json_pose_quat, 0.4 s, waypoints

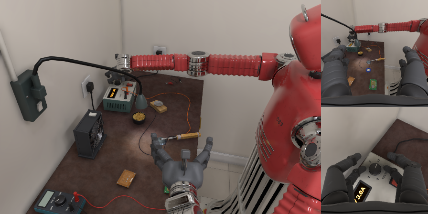R 822 -361 872, 41 -56 -72, -80 -59 0, 60, tips 19 -38 146, 18 38 147, -18 31 147, -18 -30 147. L 414 255 1090, 14 -99 -10, -99 -14 1, 126, tips 18 74 147, 18 -74 147, -18 -74 147, -18 74 147. Camera 411 705 1553, 12 -78 -61, -98 -19 6
{"right": {"position": [0.822, -0.361, 0.872], "rotation": [0.170, 0.828, -0.417, 0.333], "gripper": 0.060, "thumb": [0.019, -0.038, 0.146], "index": [0.018, 0.038, 0.147], "middle": [-0.018, 0.031, 0.147], "ring": [-0.018, -0.030, 0.147]}, "left": {"position": [0.414, 0.255, 1.090], "rotation": [0.442, 0.563, -0.484, 0.503], "gripper": 0.126, "thumb": [0.018, 0.074, 0.147], "index": [0.018, -0.074, 0.147], "middle": [-0.018, -0.074, 0.147], "ring": [-0.018, 0.074, 0.147]}}

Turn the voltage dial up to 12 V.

{"right": {"position": [0.821, -0.360, 0.879], "gripper": 0.054, "thumb": [0.019, -0.035, 0.146], "index": [0.018, 0.034, 0.147], "middle": [-0.018, 0.034, 0.146], "ring": [-0.018, -0.034, 0.146]}}
